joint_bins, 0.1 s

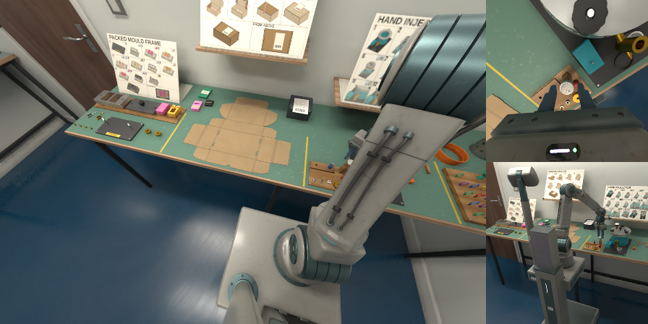R joints -8 20 -37 120 17 46 -4, 439 -165 93, 0 0 -100, -57 -82 0, 40. Torso joints 464. Base. Camera -10 168 635, 51 14 -85, 26 -97 0

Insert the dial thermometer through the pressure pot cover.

129 129 129 129 129 127 127 94 128 128 128 128
